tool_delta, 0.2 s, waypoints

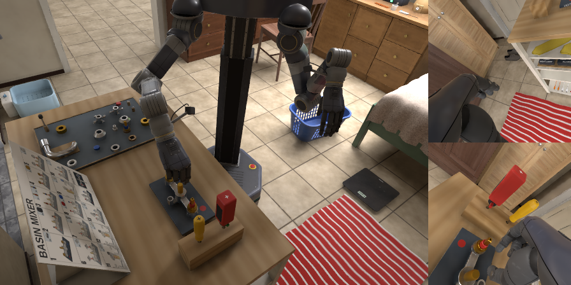R -72 697 561, 2 100 -3, 55 -4 -84, 13, tips 15 27 124, 15 66 125, 7 44 74, -10 41 66, -21 40 59. L 431 677 824, 0 100 0, 13 0 99, 96, tips 15 12 123, 21 -106 124, 4 -106 125, -13 -107 122, -28 -104 102. Base. Camera 1693, 3 70 72, 100 -4 0

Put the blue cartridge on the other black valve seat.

R494446496501501499501t500499500i500500500m500500500r500500500l500500500 L501500500500500500500 B500500500
